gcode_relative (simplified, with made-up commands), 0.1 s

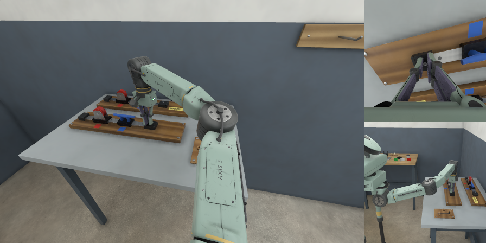R 710 395 63, 0 0 -100, 5 100 0, 9. Base. Camera 237 33 467, 75 31 -58, 38 -93 0

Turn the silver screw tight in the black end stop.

G91 G1 X-0.1 Y1.5 Z0.0 A0.1 B-0.4 C-12.6 S0.0
